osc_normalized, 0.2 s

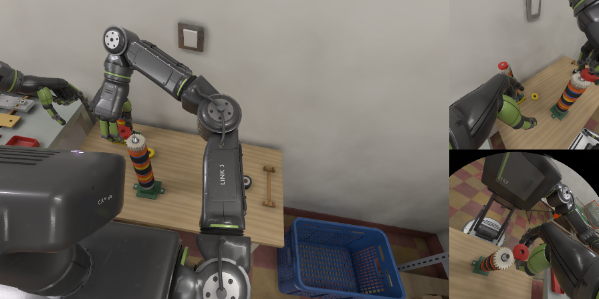R 377 88 362, 0 0 -100, -98 17 0, 34, tips 16 21 124, 24 70 125, 6 70 125, -10 43 56, -22 42 51. L 437 261 337, -17 -47 -87, -94 35 0, 48, tips 15 -4 125, 15 -90 126, 6 -43 74, -10 -41 66, -22 -39 59. Base. Camera -17 -174 868, 61 -3 -79, 11 -99 13

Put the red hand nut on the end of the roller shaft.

[0.014, -0.020, -0.013, 0.000, 0.000, 0.000, 0.60, 0.000, 0.000, 0.000, 0.000, 0.000, 0.000, 0.000, 0.000, 0.000, 0.000, 0.000, 0.000, 0.000, 0.000, 0.000, 0.000, 0.000, 0.000, 0.000, 0.000, 0.000, 0.01, 0.000, 0.000, 0.000, 0.000, 0.000, 0.000, 0.000, 0.000, 0.000, 0.000, 0.000, 0.000, 0.000, 0.000, 0.000, 0.000, 0.000, 0.000]
